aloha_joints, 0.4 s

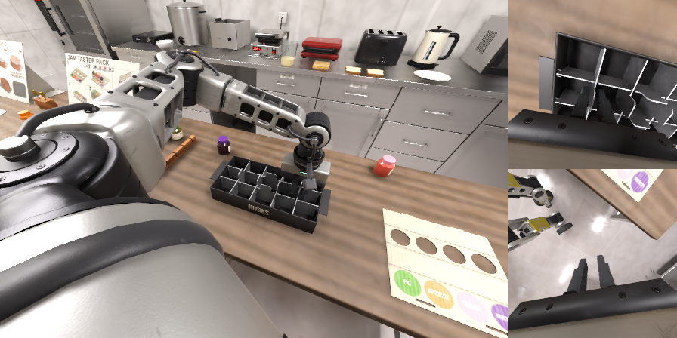R joints 93 81 -79 133 -80 100 -20, 300 -300 1062, 0 0 -100, 96 -30 0, 19. L joints 89 53 -107 108 -96 73 -98, 416 229 910, 0 0 -100, -44 90 0, 16. Torso joints 458. Base. Head 48 44. Camera 95 61 1335, 48 54 -69, 74 -67 0
[1.557, 0.917, -1.868, 1.880, -1.676, 1.279, -1.705, 0.15, 1.618, 1.421, -1.379, 2.328, -1.400, 1.739, -0.348, 0.18, 0.458, 0.000, 0.000, 0.000, 0.839, 0.768]

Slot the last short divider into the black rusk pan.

[1.582, 0.926, -1.853, 1.895, -1.654, 1.308, -1.705, 0.15, 1.618, 1.422, -1.379, 2.329, -1.401, 1.739, -0.348, 0.18, 0.458, 0.000, 0.000, 0.000, 0.838, 0.768]
